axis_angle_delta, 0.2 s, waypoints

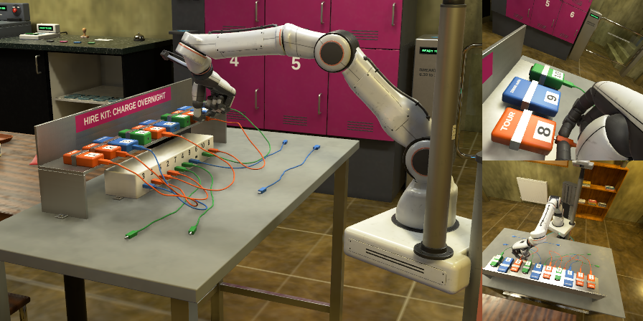R 771 148 944, 21 3 -98, 20 -98 1, 0, tips 22 54 154, 27 79 157, 9 64 89, -14 60 80, -31 59 73. Base. Camera -797 1453 1401, 70 -66 -28, -68 -73 0

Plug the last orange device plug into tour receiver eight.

position: 0.5 0.2 0.0; rotation: 0.23 -0.40 -0.89 3.4; thumb: 0.6 2.5 -1.4; index: 0.4 -2.5 -1.7; middle: 0.0 -0.1 0.0; ring: 0.0 0.0 0.0; little: 0.1 0.0 0.0
base: 0.0 0.0 0.0
